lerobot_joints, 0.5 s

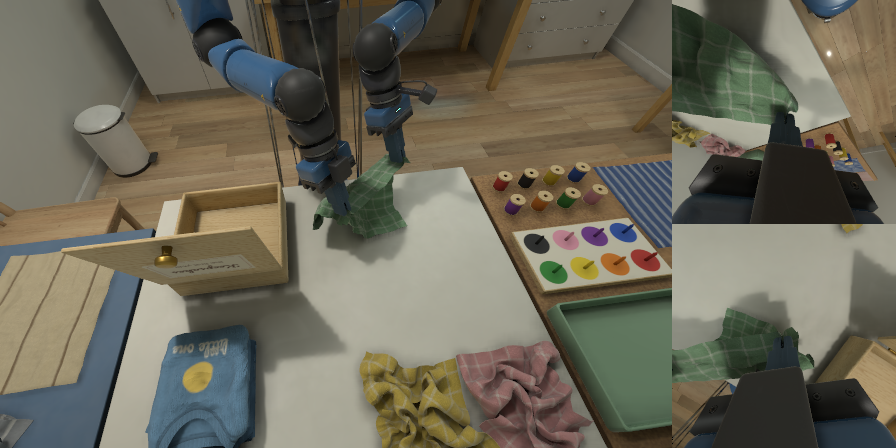R joints -30 0 102 4 -83 -12, 444 15 131, 26 23 -94, 67 -74 1, 2. L joints -32 -23 123 -20 -93 -109, 316 158 130, 26 24 -94, -67 74 1, 2. Torso joints 789. Base. Camera 826 -25 609, -58 4 -81, 12 99 -4
{"right_j1.pos": -30.5, "right_j2.pos": 0.0, "right_j3.pos": 102.1, "right_j4.pos": 3.7, "right_j5.pos": -82.5, "right_j6.pos": -11.7, "right_grip.pos": 2, "left_j1.pos": -31.7, "left_j2.pos": -23.3, "left_j3.pos": 122.6, "left_j4.pos": -19.6, "left_j5.pos": -93.4, "left_j6.pos": -108.6, "left_grip.pos": 2, "t1.pos": 789.0, "forward.pos": 0.0, "left.pos": 0.0, "turn_left.pos": 0.0}

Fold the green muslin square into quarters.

{"right_j1.pos": -29.6, "right_j2.pos": 2.9, "right_j3.pos": 104.9, "right_j4.pos": 3.6, "right_j5.pos": -85.5, "right_j6.pos": -9.1, "right_grip.pos": 2, "left_j1.pos": -27.3, "left_j2.pos": -20.6, "left_j3.pos": 126.8, "left_j4.pos": -21.3, "left_j5.pos": -96.3, "left_j6.pos": -117.8, "left_grip.pos": 4, "t1.pos": 789.0, "forward.pos": 0.0, "left.pos": 0.2, "turn_left.pos": 0.0}
